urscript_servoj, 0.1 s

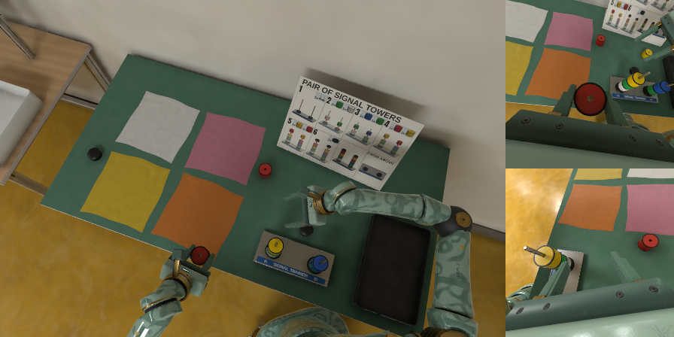R joints 100 36 -85 103 112 -62 7, 539 -18 988, 18 64 -75, 96 -26 1, 76. L joints 105 80 -72 127 119 -77 31, 478 264 1075, 51 -43 -75, -65 -76 0, 49. Torso joints 251. Base. Camera 342 155 2005, 34 -10 -94, -28 -96 0
servoj([1.7457, 0.6332, -1.4877, 1.7995, 1.9594, -1.0805, 0.1161]) # right
rq_move(78) # right
servoj([1.8357, 1.3965, -1.2647, 2.2238, 2.0721, -1.3374, 0.5456]) # left
rq_move(141) # left
set_torso([0.251])
set_base([0.000, 0.000, 0.0000])

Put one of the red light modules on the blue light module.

servoj([1.7560, 0.6238, -1.5151, 1.7665, 1.8542, -1.0462, 0.2513]) # right
servoj([1.8356, 1.3968, -1.2647, 2.2231, 2.0726, -1.3373, 0.5446]) # left
rq_move(154) # left
set_base([0.000, 0.000, 0.0001])
